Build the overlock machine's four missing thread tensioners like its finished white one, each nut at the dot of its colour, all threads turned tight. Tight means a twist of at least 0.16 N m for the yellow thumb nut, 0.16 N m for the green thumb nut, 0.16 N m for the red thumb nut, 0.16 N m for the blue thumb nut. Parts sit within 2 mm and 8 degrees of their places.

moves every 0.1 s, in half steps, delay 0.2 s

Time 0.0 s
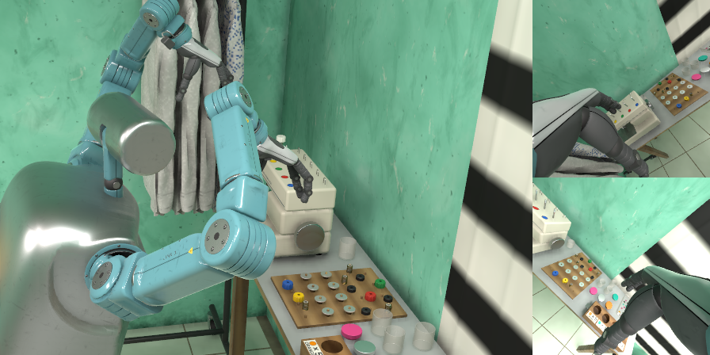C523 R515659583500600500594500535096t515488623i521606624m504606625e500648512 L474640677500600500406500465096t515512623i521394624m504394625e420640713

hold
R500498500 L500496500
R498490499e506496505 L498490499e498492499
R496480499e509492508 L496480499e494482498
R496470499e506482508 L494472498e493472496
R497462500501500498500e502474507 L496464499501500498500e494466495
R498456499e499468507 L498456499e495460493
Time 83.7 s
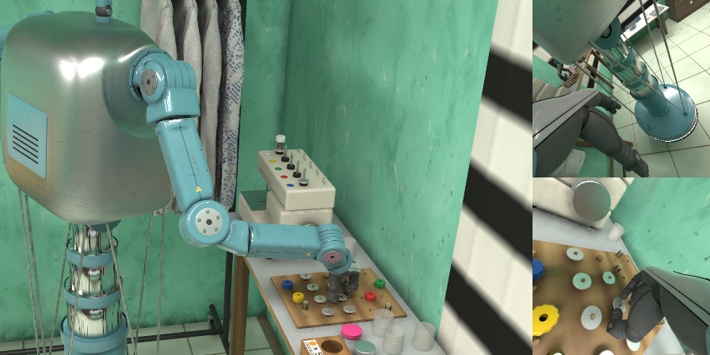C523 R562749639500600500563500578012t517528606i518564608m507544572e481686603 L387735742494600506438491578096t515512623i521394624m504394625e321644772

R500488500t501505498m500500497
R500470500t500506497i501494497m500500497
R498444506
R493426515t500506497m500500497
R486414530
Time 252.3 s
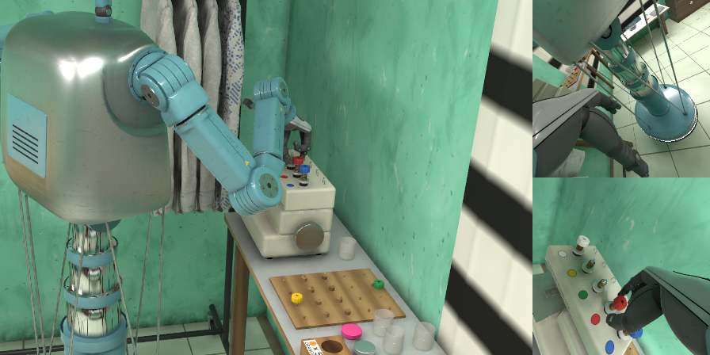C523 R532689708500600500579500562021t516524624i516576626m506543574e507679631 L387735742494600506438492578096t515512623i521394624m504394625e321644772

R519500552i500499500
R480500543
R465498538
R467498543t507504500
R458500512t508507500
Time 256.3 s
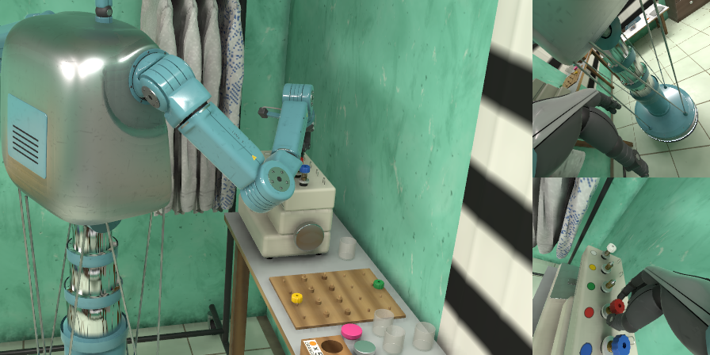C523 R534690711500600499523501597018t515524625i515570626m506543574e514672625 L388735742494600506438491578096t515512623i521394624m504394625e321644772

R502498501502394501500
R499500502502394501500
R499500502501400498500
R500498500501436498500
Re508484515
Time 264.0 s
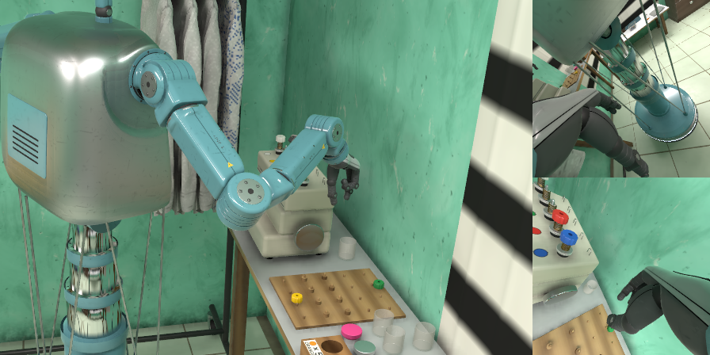C523 R560698666500600500572500570018t514524624i515570625m506544574e501668593 L387735742494600506438491578096t515512623i521394624m504394625e321644772

R555586475501494498500
R555586475498494499500
R555586475498494499500
R553582477500494500500
R548574477501494498500
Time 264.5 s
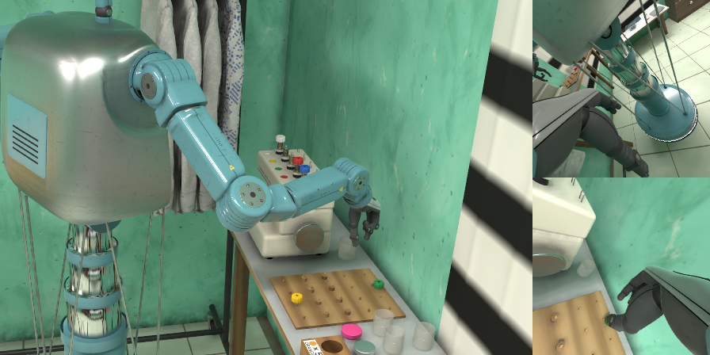C523 R574721659500600499567501574018t514524624i515570625m506544574e501671598 L387735742494600506438491578096t515512623i521394624m504394625e321644772

R541562479500494497500
R531550485
R522536490
R514522493
R508512496
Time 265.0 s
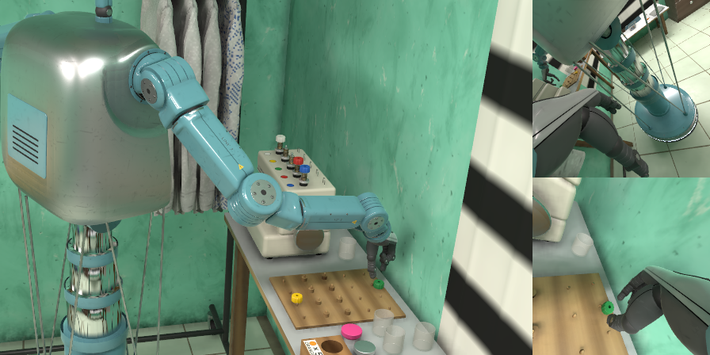C523 R584736655500600500564500577018t514524624i515570625m506544574e506673608 L387735742494600506438491578096t515512623i521394624m504394625e321644772

R504506498
R503502500
hold
hold
hold
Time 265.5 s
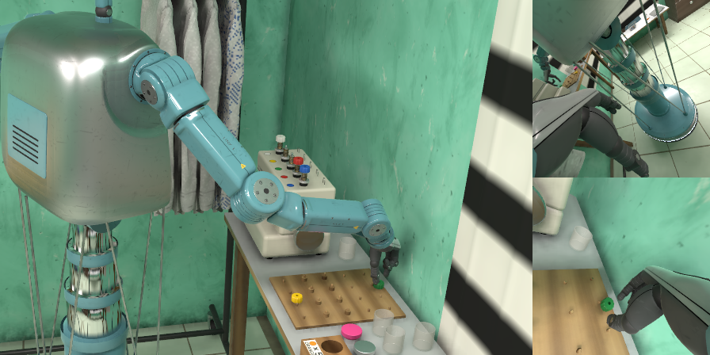C523 R587740654500600500564500577018t514524624i515570625m506544574e508674611 L387735742494600506438491578096t515512623i521394624m504394625e321644772

R499506510
R500514521
R500522518
R499526507
R500524500
R500518500
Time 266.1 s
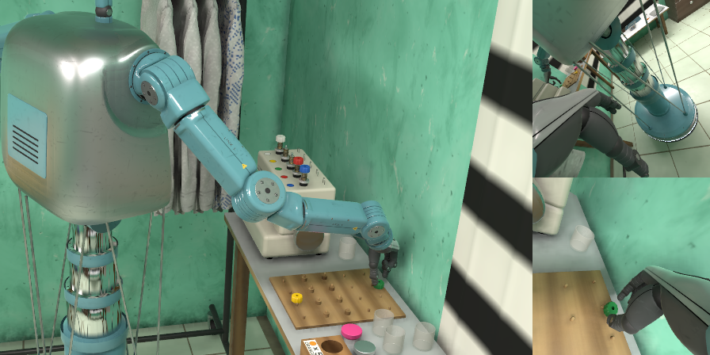C523 R587743657500600500564500577018t514524624i515570625m506544574e508674615 L387735742494600506438491578096t515512623i521394624m504394625e321644772

hold
hold
hold
Rt501504500i500495500
hold
Ri500495500
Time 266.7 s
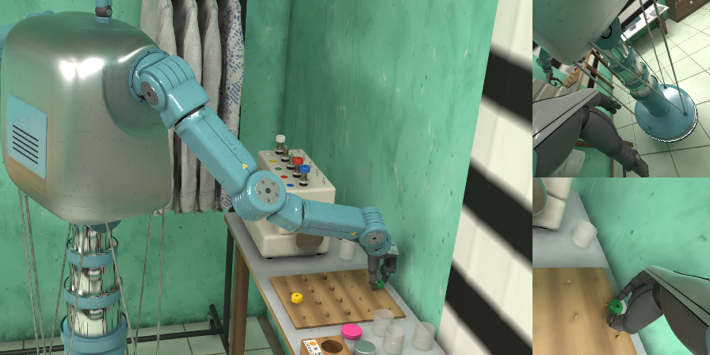C523 R587746657500600500564500577018t514524624i515570625m506544574e509675617 L387735742494600506438491578096t515512623i521394624m504394625e321644772

Rt500503501i500495500
Ri500495500
Rt500499500i500499500
Rt500504499i500496499m500500499
Rt501508497i501492497m500500497
Rt501511497i501490497
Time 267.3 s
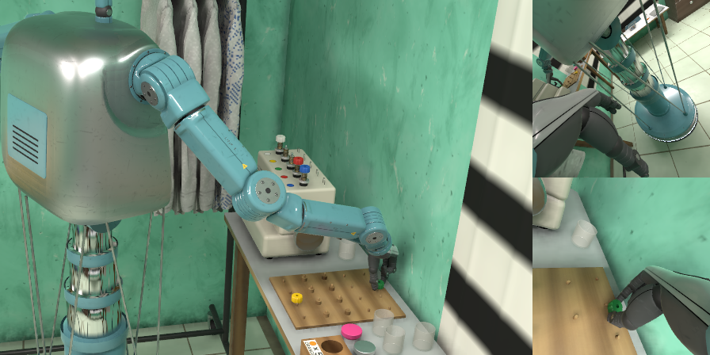C523 R587746657500600500564500577012t515527625i515564626m506544574e509675617 L387735742494600506438491578096t515512623i521394624m504394625e321644772

Rm500500497
Rt501511497i502490497m500500497
Rm500500497
R500488500m500500497
R500468500
R494446500t501510498m500500497
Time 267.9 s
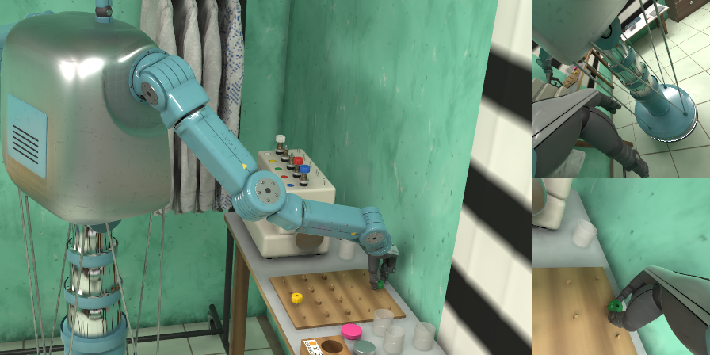C523 R587746657500600500564500577010t515529624i516563625m507544569e509675617 L387735742494600506438491578096t515512623i521394624m504394625e321644772

R484428507
R470416514m500500497
R454412521
R441414526m500501498e477490452
R437416528
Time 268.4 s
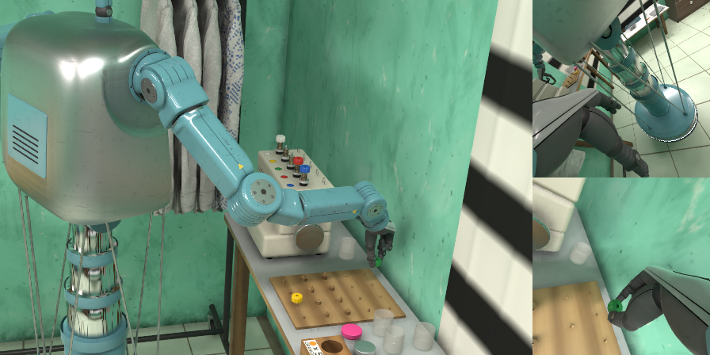C523 R582729658501600499564500577010t515529624i516563625m507544565e506673607 L387735742494600506438491578096t515512623i521394624m504394625e321644772

R436416530
R436416530
R437416528500498503500
R439416529
R437418531
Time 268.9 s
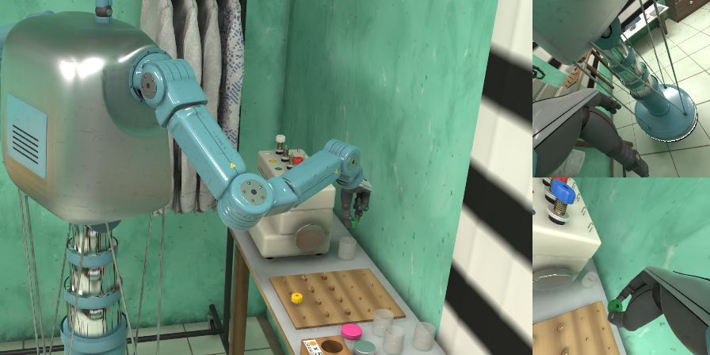C523 R566707666501600499564500577010t515529624i516563625m507545563e502669596 L387735742494600506438491578096t515512623i521394624m504394625e321644772

R438418534
R440424543
R441434558
R445452574
R454470589e541516579
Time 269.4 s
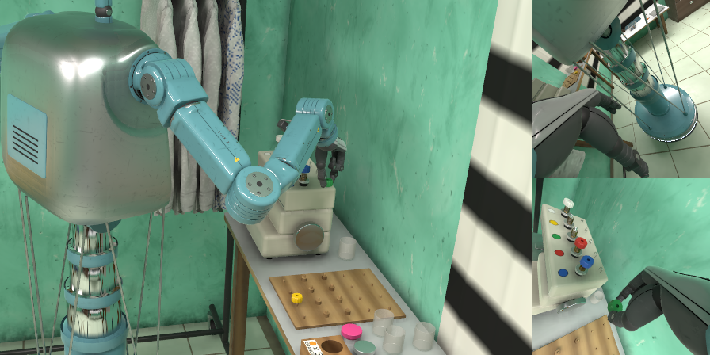C523 R549686675500600499564500577010t515529624i516563625m507545563e505665595 L387735742494600506438491578096t515512623i521394624m504394625e321644772

R462486598e535526598
R466494602e526528606
R469498605
R469500605
R470502598
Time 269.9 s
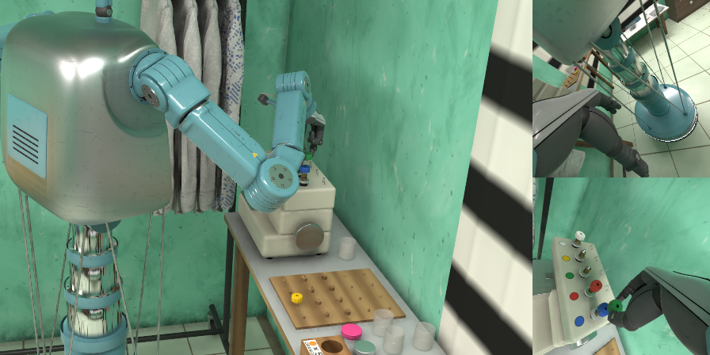C523 R538680699500600499564501577010t515529624i516563625m507545563e515668616 L387735742494600506438491578096t515512623i521394624m504394625e321644772

R473506587
R479512569
R487522544
R493526523
R498522509
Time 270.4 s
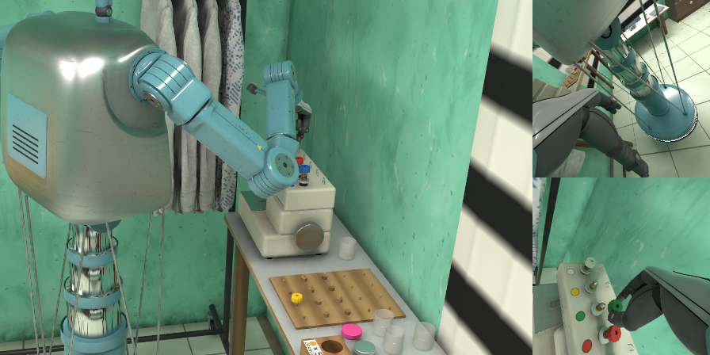C523 R532681721500600499564501577010t515529624i516563625m507545563e516671640 L387735742494600506438491578096t515512623i521394624m504394625e321644772

R499514502
hold
hold
R501500498
hold
hold
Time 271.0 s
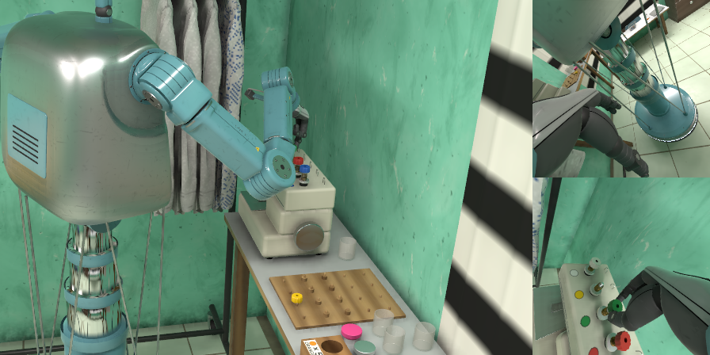C523 R531686724500600499564500577010t515529624i516563625m507545563e514673641 L387735742494600506438491578096t515512623i521394624m504394625e321644772

hold
R502502501
R503502503
R503506503t502511497m500500499
R502510501
R500512500
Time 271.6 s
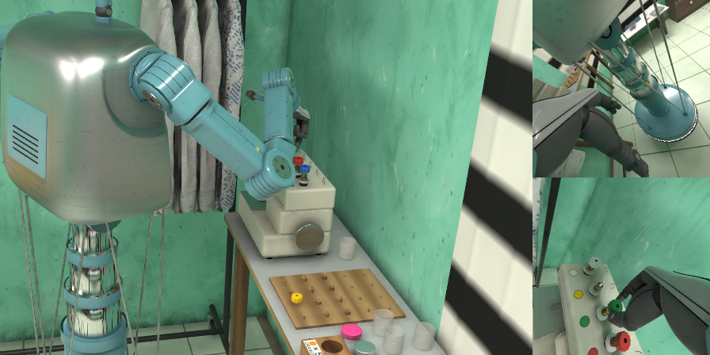C523 R531686724500600499564501577010t515529624i516563625m507545563e514673641 L387735742494600506438491578096t515512623i521394624m504394625e321644772

R500508500
R500504500
hold
hold
hold
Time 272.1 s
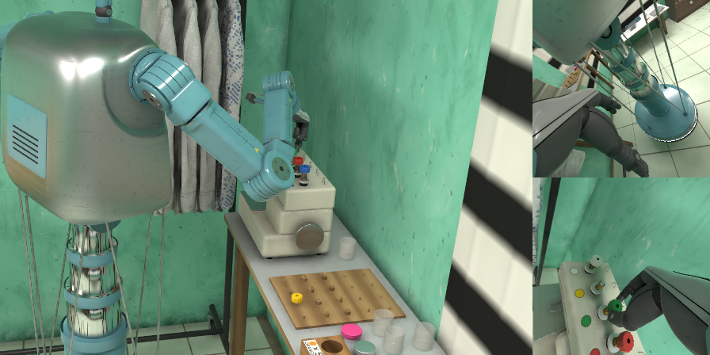C523 R531688724500600499564501577010t516529624i516563625m507545562e513674641 L387735742494600506438491578096t515512623i521394624m504394625e321644772

hold
hold
R502500501
R502502501
Ri501491498
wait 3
Rt501508498i501493498
Rt500503499i500498499
Rt500499500i500501500
Rt500499500i500502500
Rt500499500i500502500
Rt500498500i500503500
Rt500496500i500504500
Rt500496500
Rt500498500i500503500m500499503
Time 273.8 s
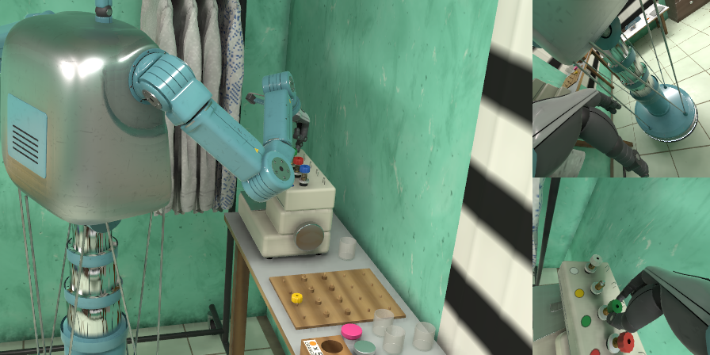C523 R532689724500600500564500577015t516525624i516566625m507545562e513674641 L387735742494600506438491578096t515512623i521394624m504394625e321644772

Rt500501500m500499507
R497500497500502500500m500499509
R491500489500514500500
R484502479500524500500m499500505
R493502465500530500500i499500500
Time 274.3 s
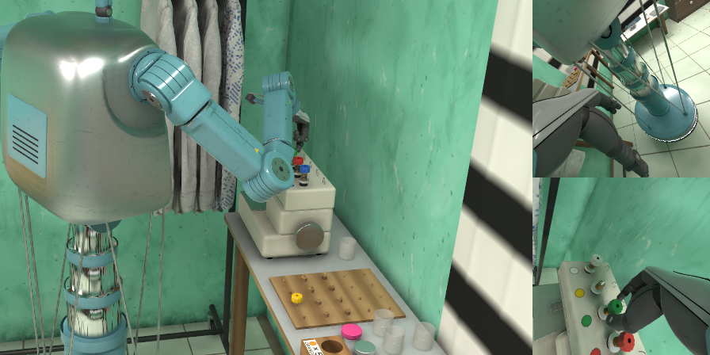C523 R531689724500600500564500577018t516523624i516569625m507543569e513674640 L387735742494600506438491578096t515512623i521394624m504394625e321644772

R511502462500528500500
R536502494500518500500i500494499m500500501
R550502537500508500500t499500500
R520500551i500499500
R478500542
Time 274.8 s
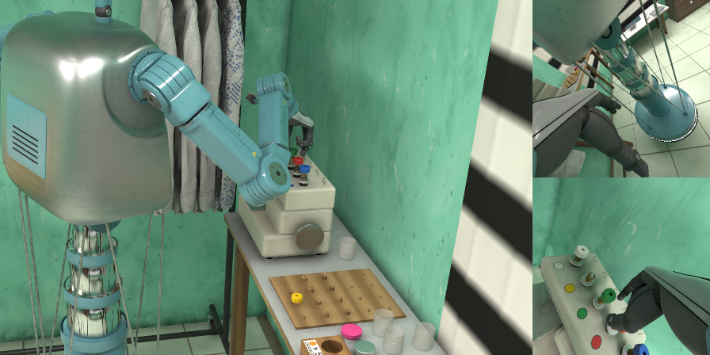C523 R535689719500600500579500561018t516524624i515570625m506543574e512676639 L387735741494600506438491578096t515512623i521394624m504394625e321644772

R464498540
R464498543t508502501
R456500512t511507500
R450502469t508508499
R481500448t501502500
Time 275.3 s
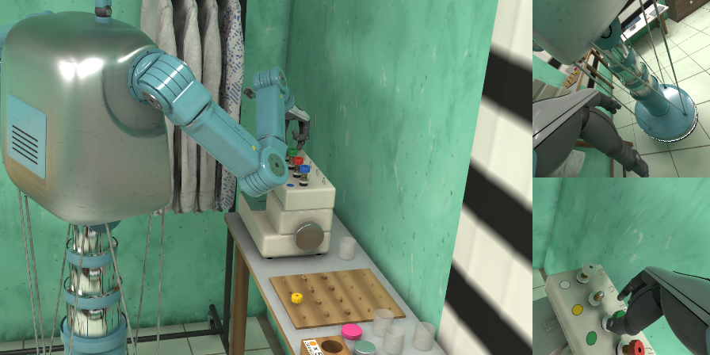C523 R530689730500600500579500561021t513521625i515570625m506543574e510675650 L387735742494600506438491578096t515512623i521394624m504394625e321644772

R522498456
R538502458t497499500
R536502454i499494499
R540500489i499492499
R548500536i500497499e518480528
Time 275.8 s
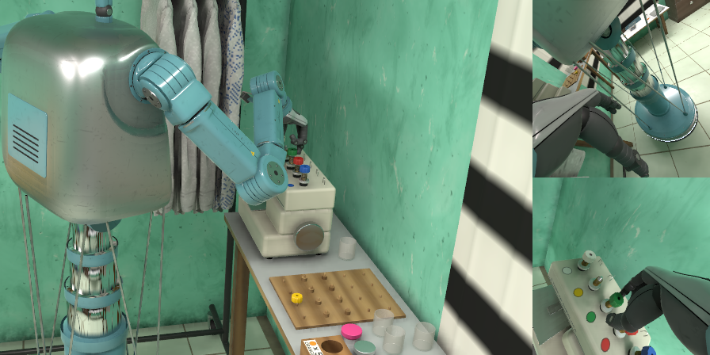C523 R530689719500600500579500561020t516524624i515574626m506543574e510677642 L388735742494600506438491578096t515512623i521394624m504394625e321644772

R519500552
R480500543i500501500
R465498538
R465498544t508503500
R457500514t510507500
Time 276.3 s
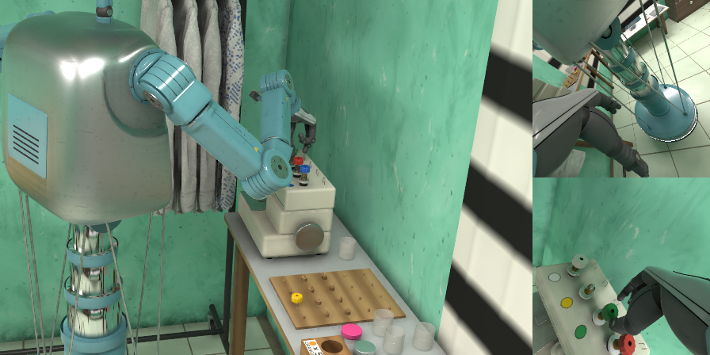C523 R534689725500600499580501561022t508520624i515569625m506543574e512674645 L388735741494600506438491578096t515512623i521394624m504394625e321644772

R452502467t506508499
R480500446t501502500
R519498456t499500500
R536502460t498499500
R536502454i499494499
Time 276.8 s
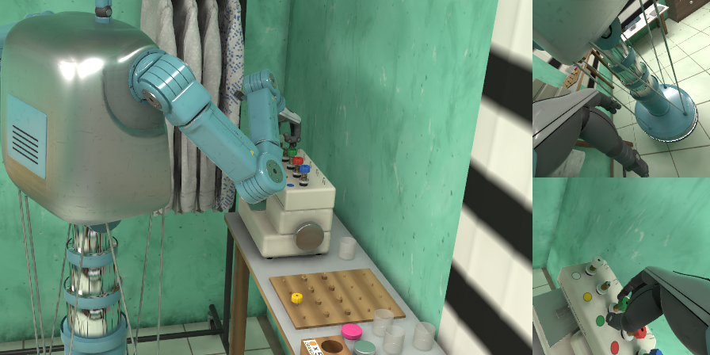C523 R525689724500600501579499561018t517525624i516571625m506543574e509677645 L387735742494600506438491578096t515512623i521394624m504394625e321644772

R542500488i499492499
R550500534
R519500552i500499500
R480500543
R464498540i500501500
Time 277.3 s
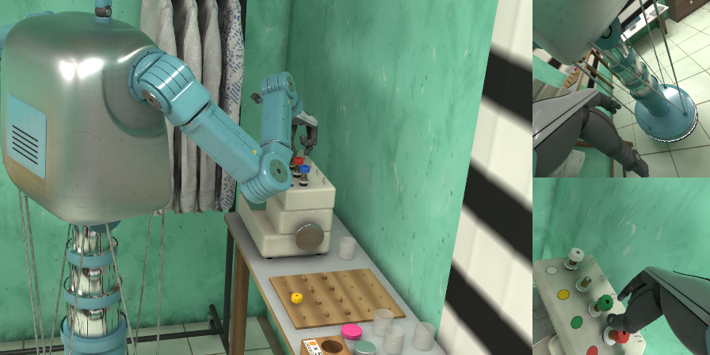C523 R537689722500600500580500561017t515524624i515569625m506543574e512675642 L387735742494600506438491578096t515512623i521394624m504394625e321644772

R467500543t508503501
R457500514t510507500
R452502467t506507500
R481500448t500502500e502506454
R520498457t498500500
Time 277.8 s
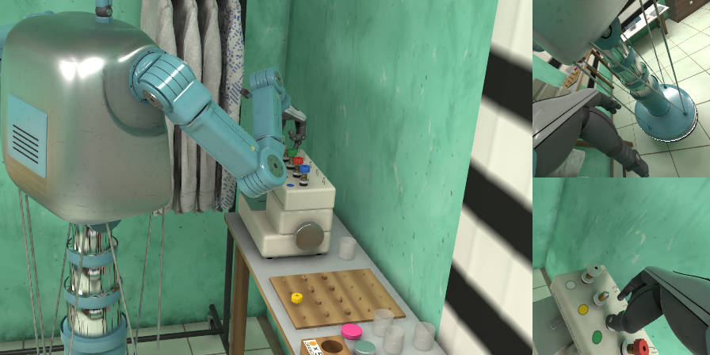C523 R529689730500600500579500561020t516522625i515570625m506543574e510676650 L387735742494600506438491578096t515512623i521394624m504394625e321644772

R536500457
R534502453i499494499
R540500489i499492499
R550500537i500496500
R520500554i500499500
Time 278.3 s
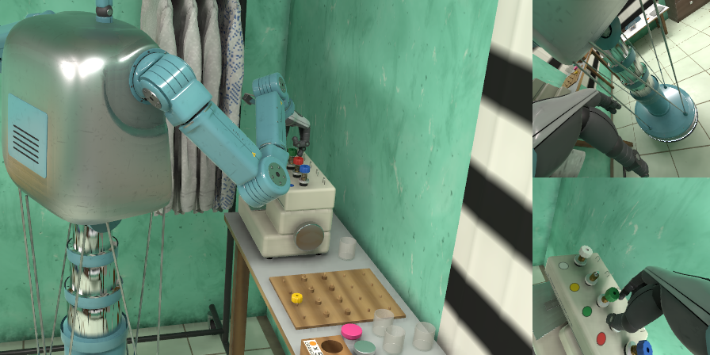C523 R532689717500600500579500561018t516524624i515571625m506543574e511676639 L388735741494600506438491578096t515512623i521394624m504394625e321644772

R480500543
R464498540
R464500543t508503500
R456500512t510507500
R452502467t506507499
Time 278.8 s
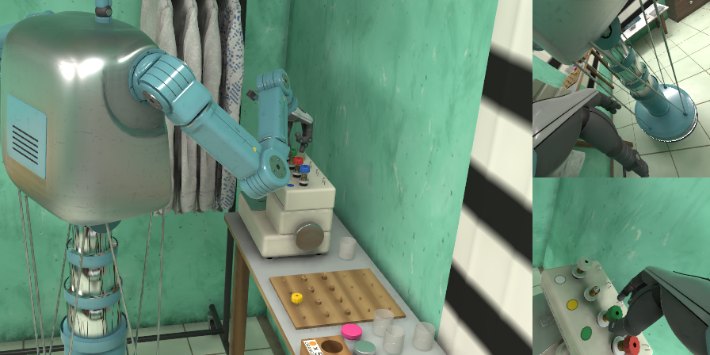C523 R532689728500600500579500561025t509517625i515569625m506543574e511675647 L387735741494600506438491578096t515512623i521394624m504394625e321644772

R481500448t501502500
R520498457t499500500
R536500460t498499500
R537502453
R542502488i499492499
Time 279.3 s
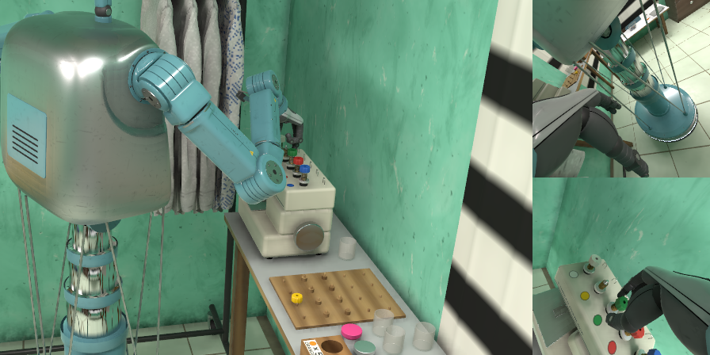C523 R528689722500600500579500561020t516524624i516576626m506543574e509677644 L387735742494600506438492578096t515512623i521394624m504394625e321644772

R548500536i500496500
R519500552i500499500
R480500543i500501500
R465498538
R467498543t508504500e495498537
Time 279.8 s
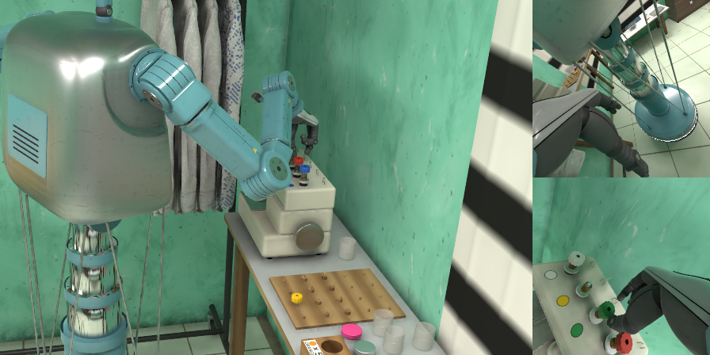C523 R536690724500600499580501560019t510522624i515569625m506543574e512675644 L388735742494600506438491578096t515512623i521394624m504394625e321644772

R456500512t510508500
R450502469t505508500
R480500449t500502500
R522498456t498499500
R536502457
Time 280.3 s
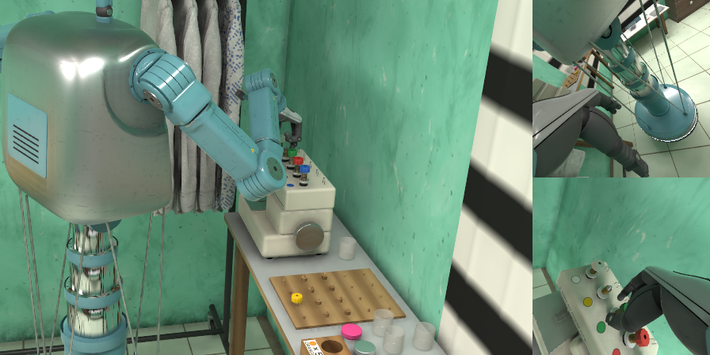C523 R525690725500600500579500561017t517525624i515570625m506543574e509677648 L387735742494600506438491578096t515512623i521394624m504394625e321644772

R530502449i499494499
R512500463i499492499
Ri500496500
Ri500499500
Ri500501500
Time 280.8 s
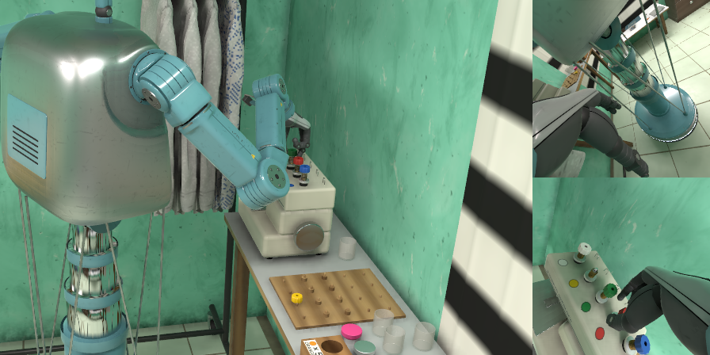C523 R531689716500600500580500561018t515524624i515570625m506543574e511677637 L388735741494600506438491578096t515512623i521394624m504394625e321644772

hold
hold
hold
R528500526
R550500550
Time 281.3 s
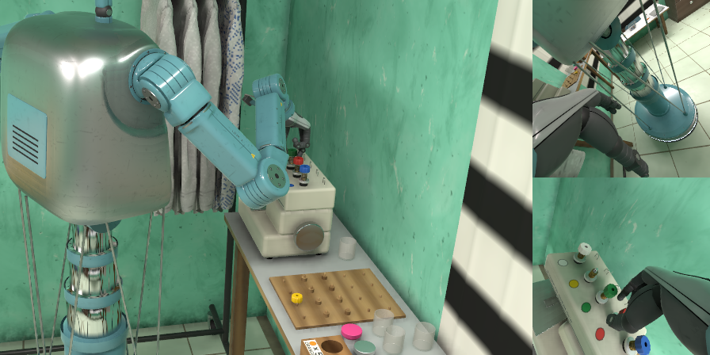C523 R531689716500600500580500561018t515524624i515570625m506543574e511677637 L387735742494600506438491578096t515512623i521394624m504394625e321644772

R522500552
R478500542
R464498540
R467500543t508503500
R458500512t510507500
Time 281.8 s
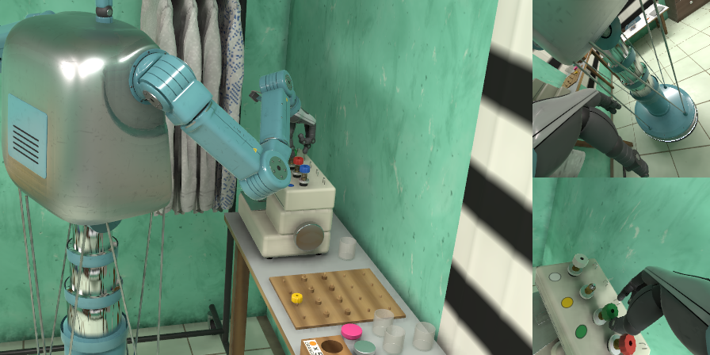C523 R535690725500600499580501560021t508521624i515570625m506543574e511675646 L388735742494600506438491578096t515512623i521394624m504394625e321644772

R452502467t505507499
R481500448t500502500
R520498457t498500500e512494458
R538502458
R536502454i499494499
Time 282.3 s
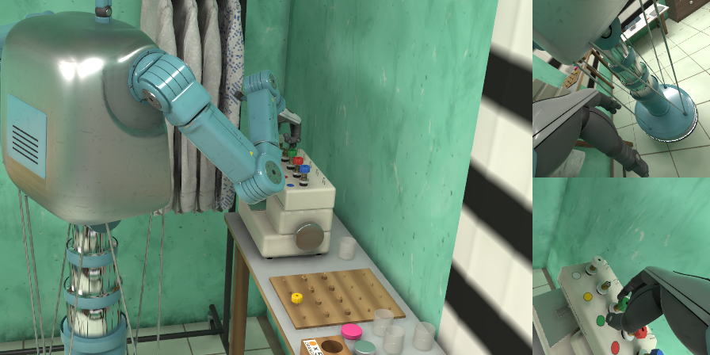C523 R525689724500600501579499561018t517525624i516571625m506543574e509678645 L387735742494600506438491578096t515512623i521394624m504394625e321644772

R540500489i499492499
R548500536i500496500
R519500552i500499500
R480500543i500501500
R465498538
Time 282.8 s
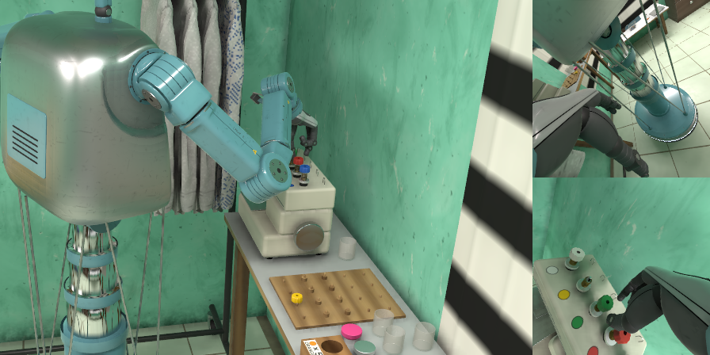C523 R536690721500600500580500561017t515524624i515569625m506543574e512675641 L387735741494600506438491578096t515512623i521394624m504394625e321644772

R467498543t508503500
R458500512t510507500
R452502467t506507499
R480500449t500502500
R520498457t498500500
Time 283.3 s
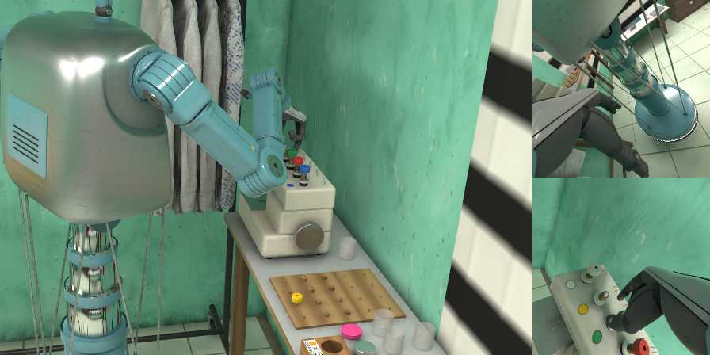C523 R527690728500600500579500561019t517523624i515570625m506543574e510676650 L387735742494600506438492578096t515512623i521394624m504394625e321644772

R536502457
R530502449i499494499
R512500463i499492499
Ri500496500
Ri500499500
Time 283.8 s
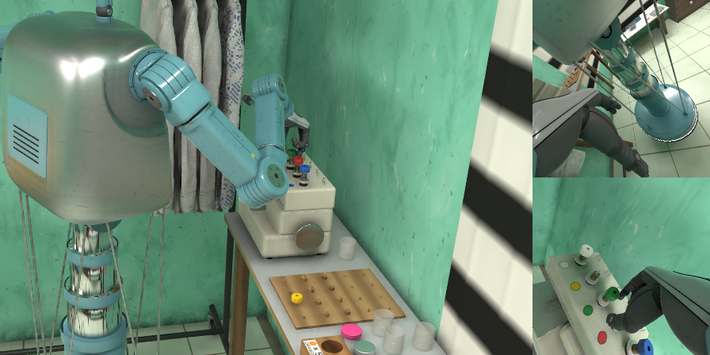C523 R531690716500600500580500561018t515524624i515571625m506543574e510677639 L388735742494600506438491578096t515512623i521394624m504394625e321644772

hold
Ri500501500
R498500499
hold
R514500514
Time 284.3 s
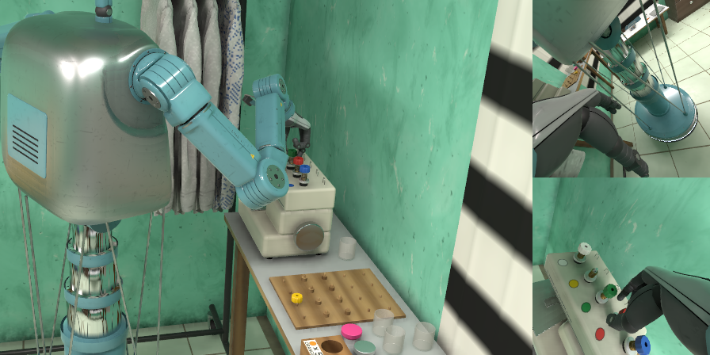C523 R531690716500600500580500561018t515524624i515570625m506543574e510677637 L387735742494600506438491578096t515512623i521394624m504394625e321644772

R543500539
R537500552
R498500546
R469500540
R467500545e495498540
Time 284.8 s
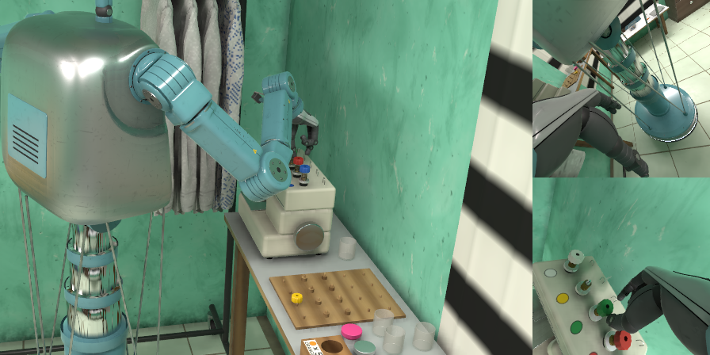C523 R536690724500600499580501561019t513523624i515570625m506543574e512675643 L388735742494600506438491578096t515512623i521394624m504394625e321644772

R461500530t509506500
R451500487t508509500
R461502454t503504500
R504500451t499501500
R532500459t498499500
